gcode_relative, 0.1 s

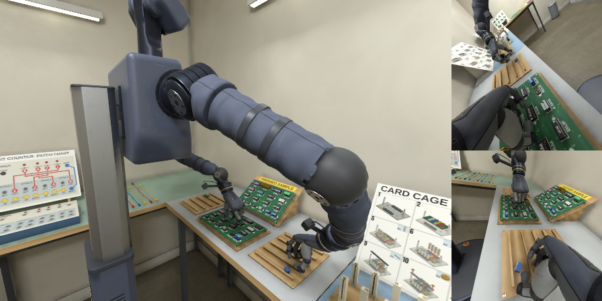R 352 -322 28, -37 21 -91, 50 87 0, 17, tips 17 25 107, 17 69 108, 6 44 75, -10 40 66, -21 39 60. L 360 -12 27, 0 0 -100, -1 100 0, 15, tips 17 -25 106, 17 -68 108, 7 -43 74, -10 -40 66, -21 -39 60. Base. Camera -169 -650 506, 60 78 -18, 79 -61 0

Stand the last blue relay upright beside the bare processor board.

T2 G91 G1 X4.5 Y15.7 Z3.5 A0.0 B0.0 C0.0 S24.1
